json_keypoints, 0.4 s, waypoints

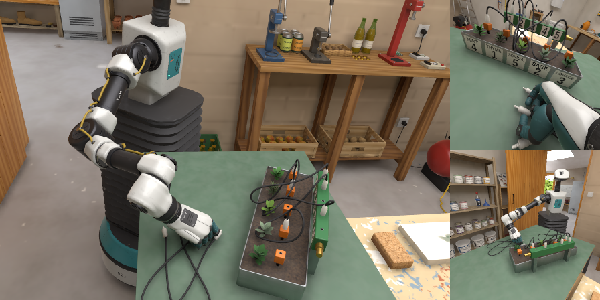R 495 -504 -4, -7 37 -93, 98 20 0, 10, tips 17 29 106, 18 65 107, 7 43 74, -10 40 66, -21 39 60. Base. Camera 787 -1110 701, -32 78 -54, 90 43 9
{"arm": {"points": [503.7, -548.6, 107.3, 479.9, -507.2, -3.8, 509.5, -501.2, -3.7], "thumb": [16.8, 28.8, 105.9], "index": [17.5, 64.7, 107.5], "middle": [6.6, 43.2, 74.2], "ring": [-10.1, 39.9, 66.4], "little": [-21.0, 39.3, 59.8]}, "base": [0.0, 0.0, 0.000]}

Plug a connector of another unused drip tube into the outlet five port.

{"arm": {"points": [503.5, -548.5, 107.0, 483.0, -506.3, -4.2, 506.4, -501.5, -4.1], "thumb": [17.8, 32.8, 105.9], "index": [18.5, 59.7, 107.5], "middle": [6.6, 43.2, 74.4], "ring": [-10.2, 39.9, 66.4], "little": [-20.6, 39.3, 59.9]}, "base": [0.0, -0.1, 0.000]}
